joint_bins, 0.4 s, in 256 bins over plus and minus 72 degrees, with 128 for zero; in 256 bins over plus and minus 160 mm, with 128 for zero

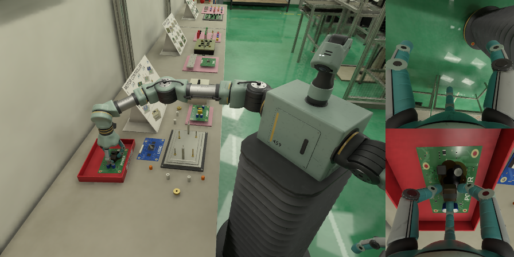R joints 88 52 -107 45 -104 91 31, 557 -554 26, 0 0 -100, -40 92 0, 35, tips 0 -26 146, 22 12 146, -22 13 146. L joints 148 77 -113 122 -119 147 -101, 299 396 311, 0 0 -100, 0 -100 0, 142, tips 0 82 147, 71 -41 147, -71 -41 147. Torso joints 358. Base. Camera 739 318 823, -47 -64 -61, -82 58 1

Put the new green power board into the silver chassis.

131 129 127 131 127 130 128 69 128 128 128 128 128 128 127 129 128 128 128 128 128 128 128 128 255 128 128 128 128 128 128 128 128 128 128 128 128 128
